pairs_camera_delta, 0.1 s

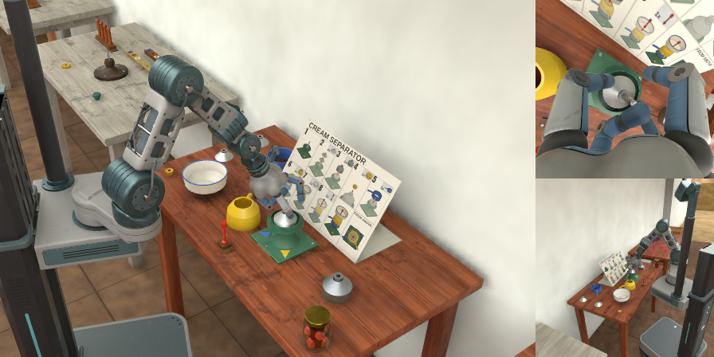R 48 82 1779, 42 66 62, 37 50 -78, 48, tips 0 -34 157, 52 0 157, 0 32 158, 23 0 98. Base. Camera 1216, 0 -82 -58

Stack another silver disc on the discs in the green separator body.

position x=-6 y=-10 z=-11 grip=+1 thumb thumb_x=+0 thumb_y=+0 thumb_z=+0 index index_x=+0 index_y=+0 index_z=+0 middle middle_x=+0 middle_y=+0 middle_z=+0 ring ring_x=+0 ring_y=+0 ring_z=+1
